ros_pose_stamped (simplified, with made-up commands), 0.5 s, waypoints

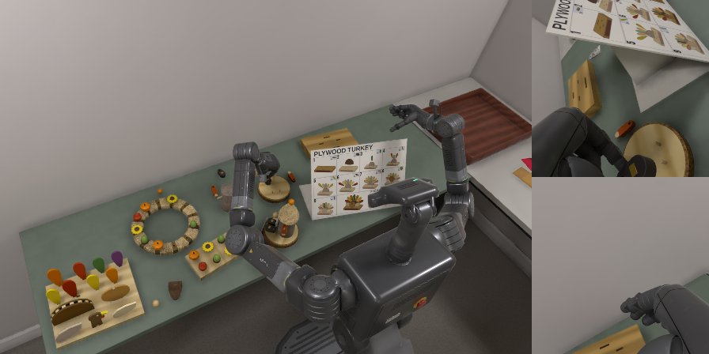R 509 -431 334, 52 63 -57, 77 -64 0, 96, tips 15 -12 123, 21 106 124, 4 106 125, -13 107 122, -28 104 102. L 599 54 144, 18 -1 -98, 3 100 -1, 7, tips 15 -30 124, 16 -59 126, 6 -45 63, -10 -43 56, -22 -41 51. Base. Camera -297 657 1374, 55 -37 -75, -48 -87 7
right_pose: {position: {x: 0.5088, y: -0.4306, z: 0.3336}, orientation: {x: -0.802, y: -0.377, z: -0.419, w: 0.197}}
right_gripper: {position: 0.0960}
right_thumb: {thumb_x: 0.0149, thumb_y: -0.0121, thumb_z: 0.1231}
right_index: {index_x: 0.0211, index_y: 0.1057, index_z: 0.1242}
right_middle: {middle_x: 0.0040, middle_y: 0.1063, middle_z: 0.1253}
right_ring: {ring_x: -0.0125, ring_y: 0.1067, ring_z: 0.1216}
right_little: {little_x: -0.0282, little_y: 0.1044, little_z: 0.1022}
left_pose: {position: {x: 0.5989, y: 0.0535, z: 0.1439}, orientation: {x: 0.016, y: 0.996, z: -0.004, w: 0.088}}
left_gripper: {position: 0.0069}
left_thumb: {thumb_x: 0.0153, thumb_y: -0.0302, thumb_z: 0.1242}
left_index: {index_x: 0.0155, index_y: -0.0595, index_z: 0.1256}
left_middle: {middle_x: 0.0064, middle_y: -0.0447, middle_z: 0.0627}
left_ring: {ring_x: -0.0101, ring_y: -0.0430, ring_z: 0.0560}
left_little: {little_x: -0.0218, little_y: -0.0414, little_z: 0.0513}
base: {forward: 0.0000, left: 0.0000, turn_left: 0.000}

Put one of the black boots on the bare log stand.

right_pose: {position: {x: 0.5088, y: -0.4301, z: 0.3339}, orientation: {x: -0.802, y: -0.377, z: -0.419, w: 0.196}}
right_thumb: {thumb_x: 0.0149, thumb_y: -0.0120, thumb_z: 0.1231}
right_ring: {ring_x: -0.0126, ring_y: 0.1067, ring_z: 0.1216}
left_pose: {position: {x: 0.5951, y: 0.0128, z: 0.1072}, orientation: {x: 0.105, y: 0.990, z: -0.026, w: 0.092}}
left_gripper: {position: 0.0000}
left_thumb: {thumb_x: 0.0174, thumb_y: -0.0505, thumb_z: 0.1177}
left_index: {index_x: 0.0187, index_y: -0.0394, index_z: 0.1175}
left_middle: {middle_x: 0.0063, middle_y: -0.0449, middle_z: 0.0633}
left_ring: {ring_x: -0.0102, ring_y: -0.0433, ring_z: 0.0558}
left_little: {little_x: -0.0211, little_y: -0.0405, little_z: 0.0520}
base: {forward: 0.0000, left: 0.0006, turn_left: 0.000}
